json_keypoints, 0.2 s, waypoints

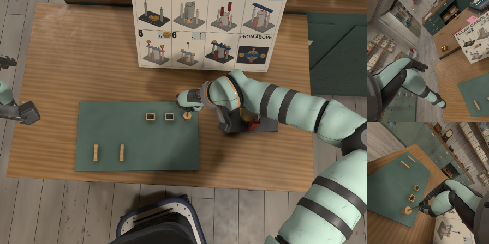R 439 -260 994, 0 1 -100, 50 86 0, 4, tips 12 27 104, 13 50 105, 5 37 56. L 467 30 1350, 0 0 -100, -100 0 0, 81, tips 13 10 103, 18 -89 104, 3 -90 105. Base. Camera 226 -174 1829, 21 -7 -98, -32 -95 0
{"right": {"points": [438.9, -261.0, 1113.9, 432.7, -270.8, 993.8, 444.9, -249.9, 993.9], "thumb": [12.4, 26.8, 103.7], "index": [13.1, 49.8, 105.2], "middle": [5.3, 37.2, 55.7]}, "left": {"points": [467.2, 30.1, 1469.9, 416.9, 29.8, 1349.9, 517.5, 29.9, 1349.9], "thumb": [12.7, 10.3, 103.3], "index": [17.8, -89.0, 104.3], "middle": [3.4, -89.5, 105.2]}, "base": [0.0, 0.0, 0.000]}

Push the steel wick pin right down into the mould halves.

{"right": {"points": [438.3, -261.4, 1126.1, 433.1, -269.5, 1006.1, 443.2, -252.2, 1006.1], "thumb": [13.6, 39.1, 99.5], "index": [15.2, 37.4, 101.0], "middle": [5.3, 37.2, 54.0]}, "left": {"points": [467.3, 29.5, 1469.9, 416.9, 29.6, 1350.0, 517.5, 29.6, 1349.9]}, "base": [0.9, 0.0, 0.000]}
